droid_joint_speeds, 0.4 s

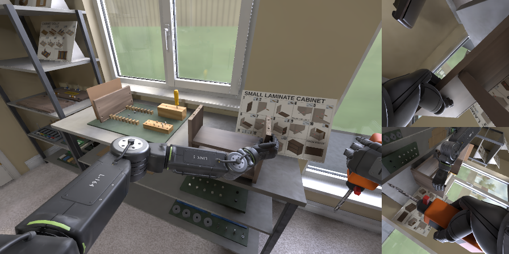R joints 124 70 -111 140 37 -56 -1, 508 -218 1049, 84 -41 -35, 42 91 -5, 28, tips 13 16 106, 22 66 109, 4 48 100, -10 47 98, -28 70 93. L joints 80 22 -98 86 -32 -34 25, 684 -38 931, 100 4 4, -4 100 -1, 9, tips 12 -27 104, 17 -48 105, 2 -49 105, -11 -46 102, -25 -49 92. Torso joints 601. Base. Head 23 32. Camera 136 32 1293, 78 33 -53, 38 -92 0

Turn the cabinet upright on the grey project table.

[0.00, -0.01, 0.00, 0.00, 0.00, 0.00, 0.00, 0.83, 0.000, 0.000, 0.000, 0.000, 0.000, 0.000, 0.000, 0.000, 0.000, 0.000, 0.000, 0.000, 0.000, 0.000, 0.000, -0.01, 0.06, -0.01, 0.03, -0.10, 0.00, 0.08, 1.00, 0.000, 0.000, 0.000, 0.000, 0.000, 0.000, 0.000, 0.000, 0.000, 0.000, 0.000, 0.000, 0.000, 0.000, 0.000, -0.001, 0.000, 0.000, 0.000, 0.00, 0.00]
